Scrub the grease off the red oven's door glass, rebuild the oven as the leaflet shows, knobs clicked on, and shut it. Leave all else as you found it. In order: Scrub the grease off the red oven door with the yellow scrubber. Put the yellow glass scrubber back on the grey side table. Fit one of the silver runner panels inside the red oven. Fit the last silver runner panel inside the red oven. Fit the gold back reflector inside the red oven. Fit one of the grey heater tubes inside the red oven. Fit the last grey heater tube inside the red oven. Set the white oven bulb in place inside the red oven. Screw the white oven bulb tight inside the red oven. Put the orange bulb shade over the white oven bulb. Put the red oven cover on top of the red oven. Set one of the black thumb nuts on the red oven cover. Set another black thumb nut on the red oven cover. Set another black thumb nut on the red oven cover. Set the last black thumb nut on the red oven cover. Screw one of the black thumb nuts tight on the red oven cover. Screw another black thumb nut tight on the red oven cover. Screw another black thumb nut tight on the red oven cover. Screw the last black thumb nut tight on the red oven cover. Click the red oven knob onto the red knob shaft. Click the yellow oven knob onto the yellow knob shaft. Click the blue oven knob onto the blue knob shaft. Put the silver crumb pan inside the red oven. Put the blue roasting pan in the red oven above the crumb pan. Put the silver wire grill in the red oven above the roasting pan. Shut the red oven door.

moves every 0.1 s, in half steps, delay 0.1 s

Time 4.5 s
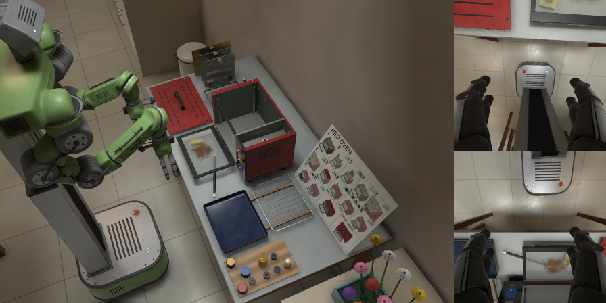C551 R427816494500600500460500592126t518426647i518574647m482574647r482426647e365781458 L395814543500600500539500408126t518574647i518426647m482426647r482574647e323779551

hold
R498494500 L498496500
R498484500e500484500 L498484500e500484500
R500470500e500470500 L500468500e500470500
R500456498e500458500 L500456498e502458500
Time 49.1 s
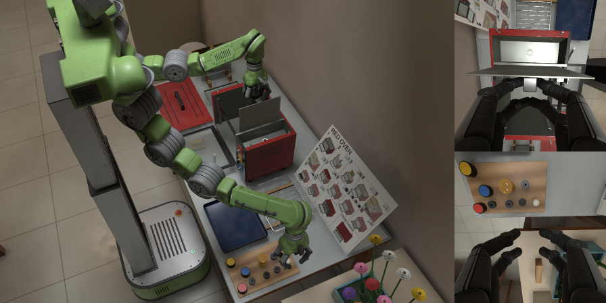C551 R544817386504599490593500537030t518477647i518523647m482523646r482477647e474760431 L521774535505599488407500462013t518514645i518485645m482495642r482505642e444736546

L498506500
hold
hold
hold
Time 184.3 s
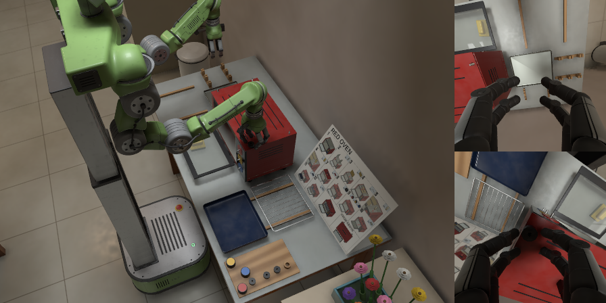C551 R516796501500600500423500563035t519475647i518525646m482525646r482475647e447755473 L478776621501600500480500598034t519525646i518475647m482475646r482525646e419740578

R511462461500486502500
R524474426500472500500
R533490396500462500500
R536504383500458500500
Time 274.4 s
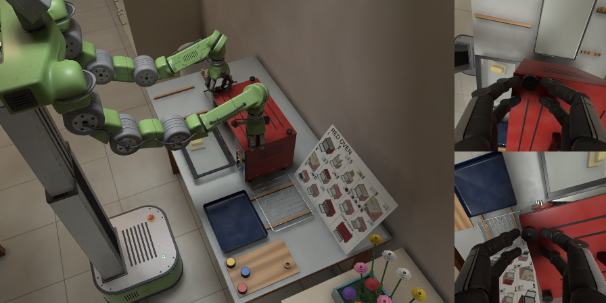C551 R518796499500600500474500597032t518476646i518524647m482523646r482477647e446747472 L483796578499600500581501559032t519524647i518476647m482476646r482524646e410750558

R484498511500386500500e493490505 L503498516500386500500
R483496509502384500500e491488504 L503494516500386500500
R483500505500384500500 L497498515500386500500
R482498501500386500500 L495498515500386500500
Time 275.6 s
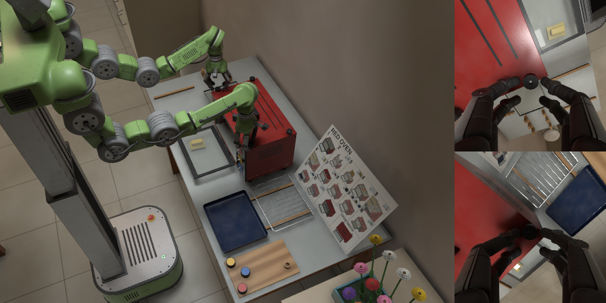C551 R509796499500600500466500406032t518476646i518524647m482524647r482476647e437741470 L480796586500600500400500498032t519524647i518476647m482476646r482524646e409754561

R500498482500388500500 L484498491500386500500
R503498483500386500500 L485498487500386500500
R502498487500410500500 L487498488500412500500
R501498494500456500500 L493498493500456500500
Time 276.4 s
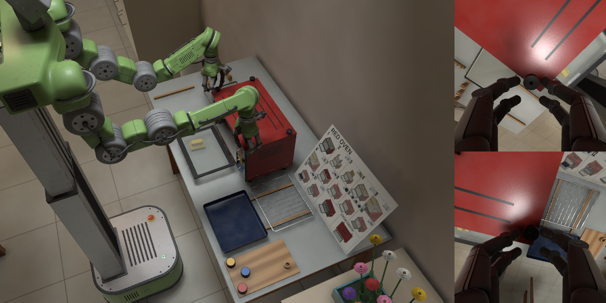C551 R510796495500600500563500423032t518476646i518524647m482524647r482476647e437737468 L476796584500600500451500413032t519524647i518476647m482476646r482524646e407758560

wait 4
L496498499
hold
hold
hold
R496500501500504500500t500505500i500495500m500495500r500505500 L498498498500502500500t500495500i500505500m500505500r500495500
R496500501500506500500 L498498500500506500500
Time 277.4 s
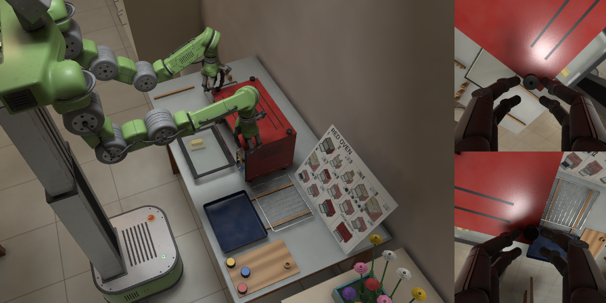C551 R510796495500600500563500423031t518477646i518524647m482524647r482477647e437737468 L476796584500600500450500413032t519524647i518476647m482476646r482524646e407758560

R496498501500506500500i500495500m500495500r500505500 L498498500500508500500t500495500i500505500r500495500
R496498501500514500500t500504500i500500499m500495500r500505500 L498496500500514500500i500505500m500505500r500495500
R493498505500550500500t500503499i500493498m500495498r500505498 L501496506500550500500t500497499i500504499m500503499r500497499
R492498512500590500500t500508497i500486495m500489495r500512495 L506498509500590500500t500493497i500510496m500508497r500492497
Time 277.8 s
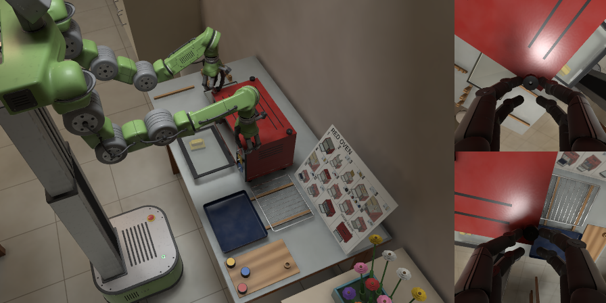C551 R509796495500600500554500416024t518482647i518521647m482517647r482483647e437737468 L477796584500600500441500419023t519520647i518481647m482482646r482518646e407758560

R493498516500610498500t500512494i500479492m500483492r500517492e504512509 L510498510500610500500t500489496i500514494m500512495r500488495
R497498517500614498500t500515494i500478491m500484493r500517493 L514498508500614500500t500489496i500516494m500512495r500488495
R501498516500614500500r500510496 L513496504500614500500t500488495i500517493m500510496r500490496
R503496514500616500500t500516494i500477491m500490496r500510496 L512496500500614498500t499486495i500518493m500507497r500493497
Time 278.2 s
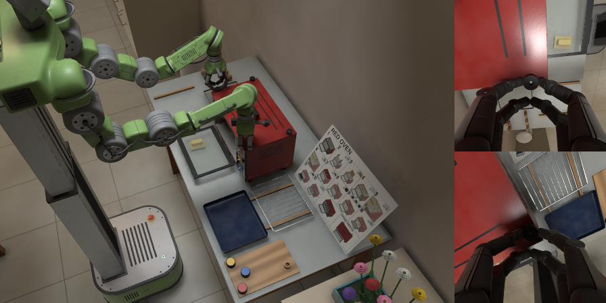C551 R509796499500600500479500402019t518483646i518518646m482506641r482495642e437740469 L480796586500600500401500485019t519518646i518483646m482493642r482507642e409754561

R507496513500616500500i500478491 L513496495500614498500t499485494i500521491m500509496r500491496
R508496511500614498500 L513496491500614500500m500508496r500492496
R509498506500614498500 L510496490500614500500
R511498504500614500500i500480492 L508496486500614498500
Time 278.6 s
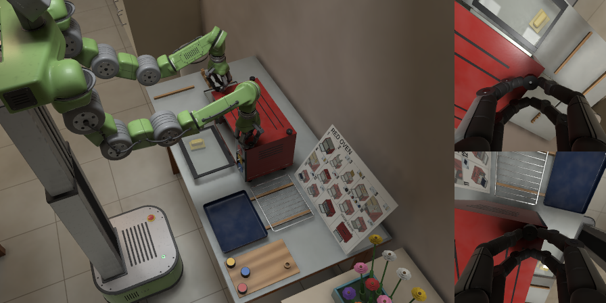C551 R511796502500600500413500451019t518482646i518517646m482506642r482495642e440742472 L483796585499600500423500564018t518517646i518483646m482494642r482506642e411752561

R512496500500616500500 L505496485500616498500
R512498498500616500500t501516494i500482493m500492497r500508496 L501496484500614500500
R511498494500614500500t501515494 L497496482500614500500
R508498490500614500500i499483493m500493497r500507497 L495496483500614500500
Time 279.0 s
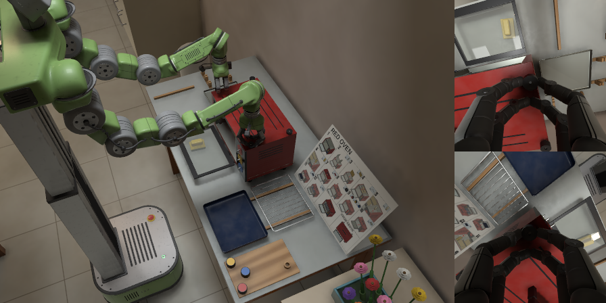C551 R515796502500600500405500532019t518482647i518517646m482506642r482495642e443744473 L485796582500600500496500600018t518517646i518483646m482494641r482506642e412750560

R508498486500616500500i499484494 L491496483500614500500
R503498483500616500500t501514494m500494497r500506497 L487496486500614498500
R499498482500614500500i499485494 L483496487500614498500
R497498482500614500500i499485494m500495498r500505498 L482496489500614500500
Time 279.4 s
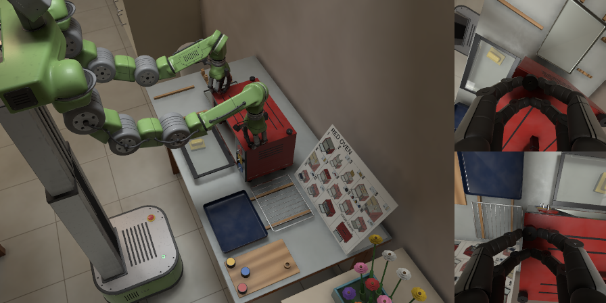C551 R518796499500600500461500592019t518482646i518517646m482506642r482494642e445746472 L483796578500600500572500570018t518517646i518482646m482494641r482506642e410750558

R493498483500616500500i499485494 L480496494500616500500
R489498484500614502500i499484493m500494497r500506497 L479496496500614500500
R485498485500614502500 L480496500500614500500
R483496487500614500500t500514495i499482493r500507497 L480496504500614500500
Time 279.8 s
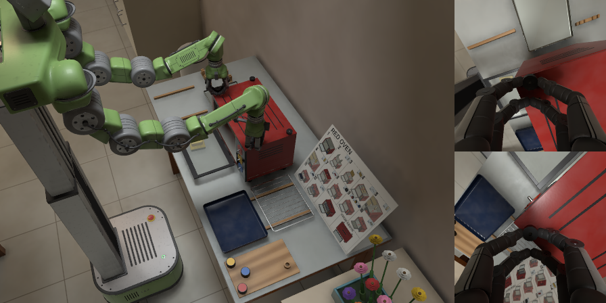C551 R518796496500600500543500590019t518483646i518518646m482506642r482494643e446749471 L480796577500600500600500493018t518517646i518483646m482494641r482506642e407750557

R480496490500614500500i499481493m500493497 L481496508500614500500
R478496494502614500500t500514494i499481492m500492496r500508496 L482496512500614500500
R477498496502614500500i499481493m500493497r500507497 L484496513500616500500t500488495i499520491m500506497r500494497
R478498500500614500500t501512495i499482493m500495497r500506497 L489496514500614498500t500486494i499522490m500508496r500492496
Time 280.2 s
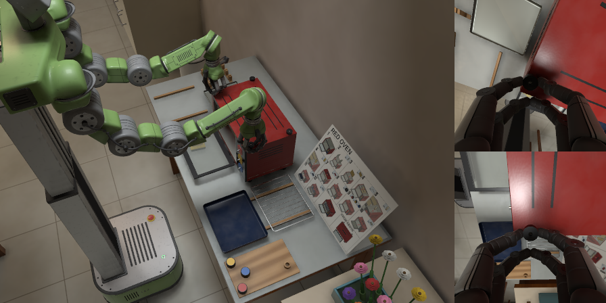C551 R515796493501600500596499529019t518483646i518518646m482506642r482494642e444753469 L477796579499600500561500421018t518517646i518483646m482494641r482506642e404748557

R478496504500614502500i499483494m500495498r500505498 L491496516500614498500
R481496506500606502500t501511496i499484494m500496498 L495496517500608500500i499522490
R487496505500566500500i499483494r500504498 L496496511500568500500i499522490
R493496503500526500500i499484494
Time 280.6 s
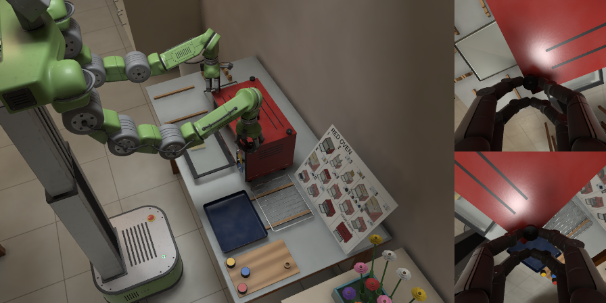C551 R511796494500600500588500453019t518483646i518519647m482506642r482494643e441756469 L476796582499600500487500401018t518517646i518483646m482494641r482506642e403744558

Ri499484494 Lt500488495i499518492m500505498r500495498
Rt500511496i499485495m500497499r500503499 Lt500490496i499516494m500503499r500497499
Rt500510496i499485495 Lt500495498i499509497m500496502r500504502
Ri499486495 Li499509497
R496498501500496500500t500505498i499493498m500498499r500502499 L498496500500498500500t500497499i500505498m500499500r500501500
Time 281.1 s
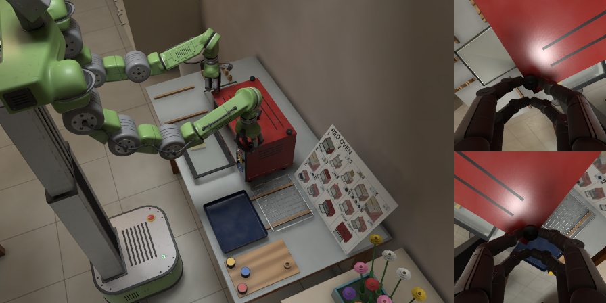C551 R511796494500600500586500448019t518483646i518519647m482507643r482494643e441756469 L476796582500600500483500401020t519518646i518482646m482492643r482508643e403744558

R496498501502492500500t501500500i500499500m500499500r500501500 L498496498500494500500t500499500i500501500m500502499r500498499
R502496500502466500500t500499500i500501500m500501500r500499500 L497496494500468498500t500500499i500499500m500502499r500498499
R508498498500424500500t500498500i500501500m500502500r500498500 L498498488500426498500t500501500i500499500m500500499r500500499
R512498498500392500500t500498500i500501500m500502500r500498500 L499498484500394500500t500501500i500498500m500498500r500502500
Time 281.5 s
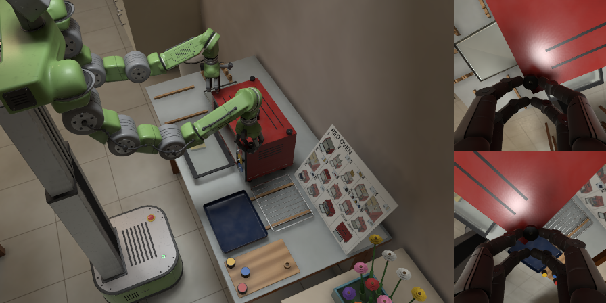C551 R512796494500600500593500464023t518482647i518521647m482508643r482493643e441756469 L476796581500600500501500400023t518520646i518481647m482492642r482508642e403744558

R514498499500382500500t500497500i500501499m500503500r500497500 L503500485500384502500t500502500i500498499m500497500r500503500
R515498503500382500500t500495500i500504499m500510502r500489502 L508500486500382500500t500504499i500496499m500490502r500510502
R513498506500382500500m500512503r500488503 L509500486500382500500t500504500i500497500m500488503r500512503
R510496508500384498500i500502500m500511503r500489503 L512498489500382500500t500502500m500489503r500511503
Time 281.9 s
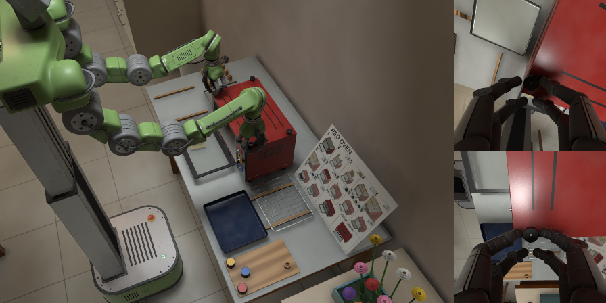C551 R515796494499600500588501547030t518477647i518524646m482514644r482486644e444753469 L477796578500600500576500435029t518523646i518478646m482487643r482514643e404747557

R507496513500382498500m500507502r500493502 L513498493500382500500m500493503
R505498515500382500500i500499500m500504501 L514498497500382500500i500499500r500504501
R501498516500382500500 L513498502500382500500m500498501r500503501
R497498517500384500500r500498500 L513498506500382500500m500499500r500502501
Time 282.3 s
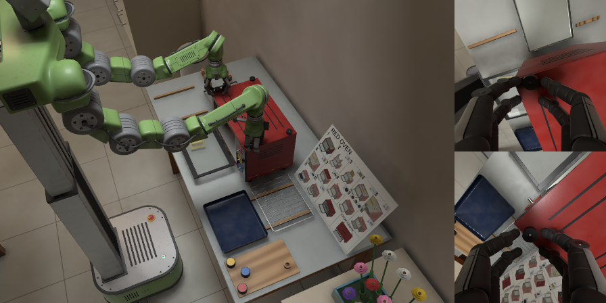C551 R517796497500600500521500598033t518476646i518525646m482523646r482477647e446749471 L481796577500600500599500516032t518524646i518476646m482477647r482522646e407749557

R493498516500384500500m500501500r500499500 L512498508500384500500m500499500
R491498514500382500500 L510498510500384500500
R486498513500382500500 L507498513500382500500
R484498511500382500500 L503496516502382500500
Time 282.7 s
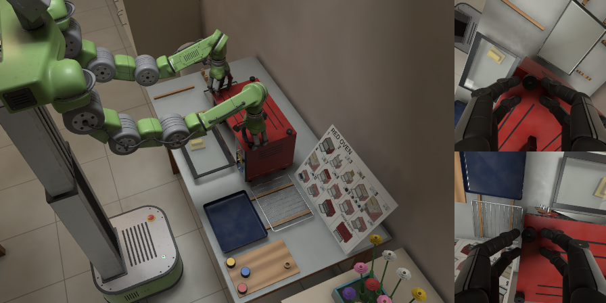C551 R517796500500600500439500579032t518476646i518524646m482524646r482476647e445747472 L484796579500600500553501585032t518524646i518476646m482477647r482524647e411749558

R481498508500382500500 L499496516502382500500
R482498503500384500500 L495498517500382500500
R480498502500382500500 L491498516500382500500
R479498498500382500500 L489498514500382500500
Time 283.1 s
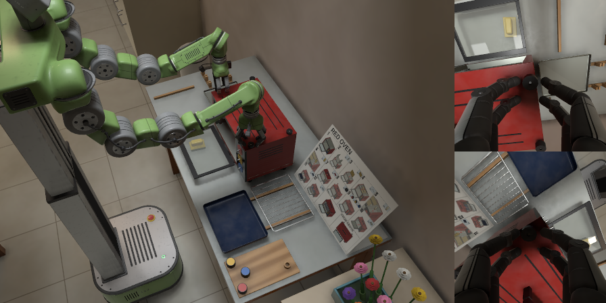C551 R513796502500600500400500505032t518476646i518524646m482524646r482476647e443746473 L484796583500600500469500595032t518524646i518476646m482477647r482524647e412750560

R480498494500382500500 L486498513500382500500
R484498489500382500500 L483498509500382500500
R485498487500382500500 L481498506502382500500
R489498484500384500500 L480498502500384500500
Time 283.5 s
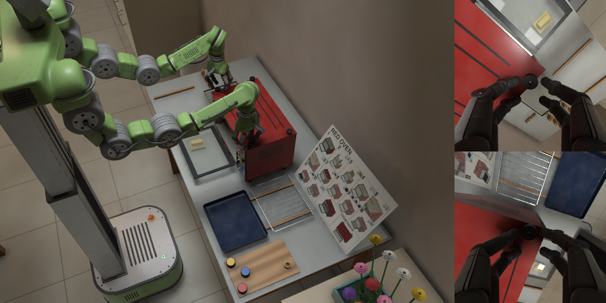C551 R510796501500600500432500427032t518476646i518524646m482524646r482476647e439744471 L482796586500600500407500537032t518524646i518476646m482477647r482524647e411752561

R491498483500382500500 L480498500500384500500
R495498483500382500500 L481498496500382500500
R499498482500384500500 L482498491500382500500
R501498485500408500500 L486498491500408500500
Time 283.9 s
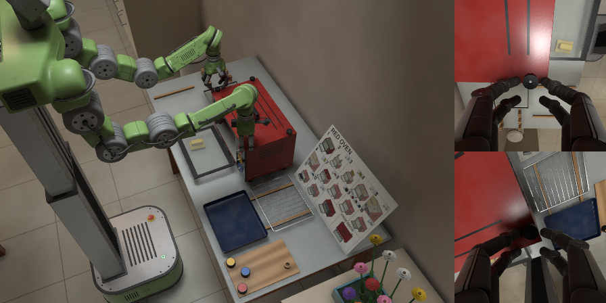C551 R509796497500600500511500401032t518476646i518524646m482524646r482476647e437742469 L478796585500600500411500454032t518524646i518476646m482477647r482524647e408755561

R498500492500454500500e504466497 L493498495500454500500e500504498
Re502474502
hold
R498498500500500500500 L496498501
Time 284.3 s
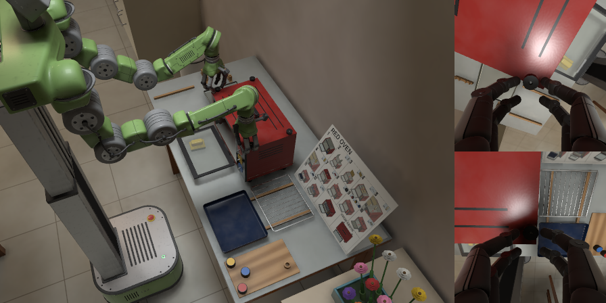C551 R509796496500600500541500409032t518476646i518524646m482524646r482476647e436737468 L477796584500600500430500428032t518524646i518476646m482477647r482524647e407757560

hold
hold
R498498498500504500500t500505500i500495500m500495500r500505500 L498498498500504500500t500496500i500504500m500505500r500495500
R496498499500506500500 L498498498500506500500
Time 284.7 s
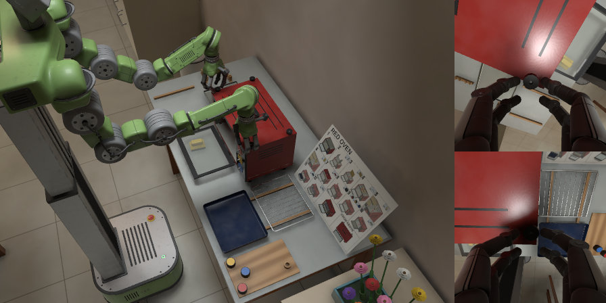C551 R509796496500600500541500409032t518476646i518524646m482524646r482476647e437737468 L477796585500600500430500429032t518524646i518476646m482477647r482524647e407757561

R496498501500506500500t500505500i500495500m500495500r500505500 L498496500500506500500t500496500i500504500m500505500r500495500
R496498503500514500500t500505500i500495500m500495500r500505500 L498496500500514500500t500496500i500504500m500505500r500495500
R497498507500552500500t500503499i500494498m500495498r500505498 L503498504500552500500t500496500i500504500
R496498513500594500500t500507497i500487496m500489496r500511496 L509498506500594500500t500499500i500501500m500501500r500499500
